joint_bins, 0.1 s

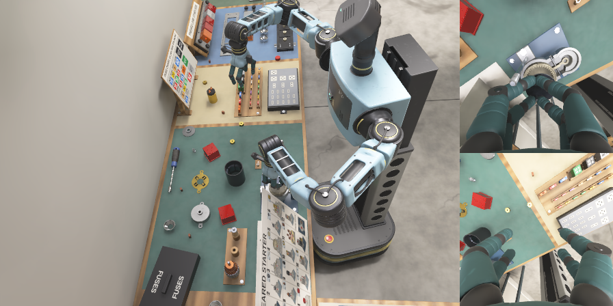R joints 84 78 -67 119 -83 105 -3, 396 -327 1081, 1 0 -100, -72 -70 0, 69, tips 19 -43 131, 19 43 131, -19 43 131, -19 -43 131. L joints 91 41 -103 119 -95 79 -60, 383 110 928, -2 -1 -100, -73 -68 2, 0, tips 19 5 131, 19 -8 131, -19 -8 130, -19 8 130. Torso joints 726. Base. Camera 503 829 2124, 2 -60 -80, -97 18 -16

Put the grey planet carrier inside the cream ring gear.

128 128 128 128 128 128 128 158 128 128 128 128 128 128 128 128 128 128 128 128 127 128 127 127 127 127 128 0 128 128 128 128 128 128 128 128 128 128 128 128 128 128 128 128
